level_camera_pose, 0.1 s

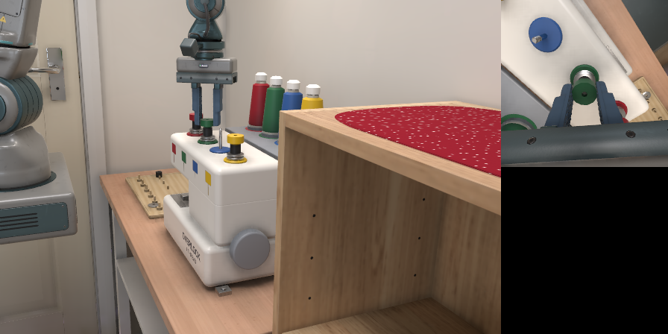R -82 188 1006, 0 100 0, -98 0 20, 27. Camera 1160, 0 27 96, 100 -2 0
R479547501500600500402500520027

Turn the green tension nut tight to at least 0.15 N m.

R479547501500600500418500557000
